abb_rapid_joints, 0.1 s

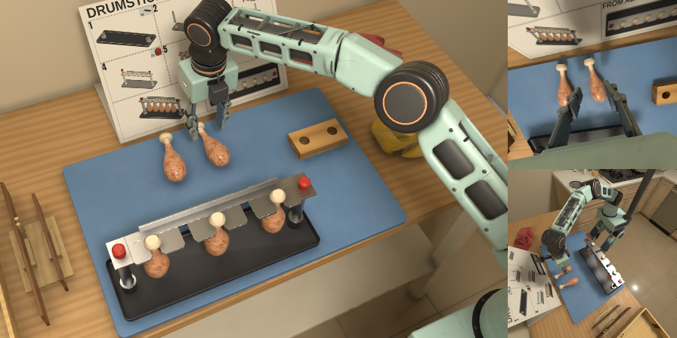R joints -15 61 31 46 -29 77 -147, 641 303 104, 4 0 -100, 9 -100 0, 49. Torso joints 338. Base. Camera -55 579 1037, 49 -28 -82, -42 -91 6
MoveAbsJ [-15.2,60.9,31.1,45.5,-28.6,77.0,-147.4], vmax, fine, tool0;
g_MoveTo 49.4;
Set_torso [337.5];
Set_base [0.0,0.0,0.0];

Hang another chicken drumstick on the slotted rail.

MoveAbsJ [-16.5,66.3,31.4,35.2,-28.5,82.7,-152.8], vmax, fine, tool0;
